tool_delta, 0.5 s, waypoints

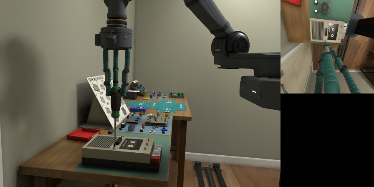R -77 94 753, 0 100 3, 78 -2 63, 39. Base. Camera 350, 0 13 99, 100 -3 0

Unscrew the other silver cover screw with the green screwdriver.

R500487502503503367475 B500500500
